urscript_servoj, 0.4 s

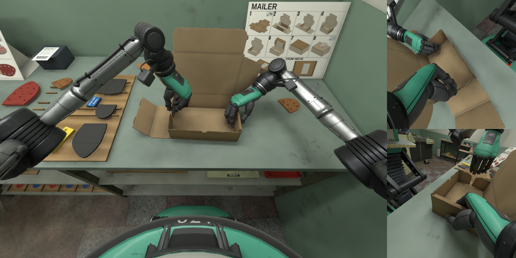R joints 52 34 -44 69 102 -100 -63, 440 -162 28, -45 8 -89, -8 99 13, 1, tips 20 43 123, 16 60 125, 3 59 124, -12 56 120, -29 56 109. L joints 61 28 -53 99 71 -98 -36, 453 72 101, 2 36 -93, 5 93 36, 1, tips 15 -38 125, 21 -52 126, 4 -56 126, -12 -52 122, -28 -54 109. Torso joints 258. Base. Head 0 50. Camera 118 1 479, 55 0 -83, 0 -100 0
servoj([0.9015, 0.6010, -0.7762, 1.2028, 1.7803, -1.7380, -1.0958]) # right
rq_move(251) # right
set_thumb([0.020, 0.043, 0.123]) # right
set_index([0.016, 0.060, 0.125]) # right
set_middle([0.003, 0.059, 0.124]) # right
set_ring([-0.012, 0.056, 0.120]) # right
set_little([-0.029, 0.056, 0.109]) # right
servoj([1.0720, 0.4945, -0.9271, 1.7198, 1.2366, -1.7028, -0.6279]) # left
rq_move(253) # left
set_thumb([0.015, -0.038, 0.125]) # left
set_index([0.021, -0.052, 0.126]) # left
set_middle([0.004, -0.056, 0.126]) # left
set_ring([-0.012, -0.052, 0.122]) # left
set_little([-0.028, -0.054, 0.109]) # left
set_torso([0.258])
set_base([0.000, 0.000, 0.0000])
set_head([0.0000, 0.8776])

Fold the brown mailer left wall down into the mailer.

servoj([0.9061, 0.5691, -0.7935, 1.1121, 1.7795, -1.7561, -1.0984]) # right
rq_move(255) # right
set_thumb([0.020, 0.076, 0.103]) # right
set_index([0.020, 0.037, 0.116]) # right
set_middle([0.004, 0.051, 0.121]) # right
set_ring([-0.012, 0.054, 0.120]) # right
set_little([-0.028, 0.056, 0.109]) # right
servoj([0.9648, 0.6492, -0.7429, 1.7469, 1.4306, -1.6156, -0.7850]) # left
rq_move(159) # left
set_thumb([0.015, -0.021, 0.125]) # left
set_index([0.021, -0.073, 0.125]) # left
set_middle([0.004, -0.073, 0.126]) # left
set_ring([-0.012, -0.073, 0.121]) # left
set_little([-0.027, -0.074, 0.109]) # left
set_torso([0.257])
set_head([-0.0011, 0.8774])
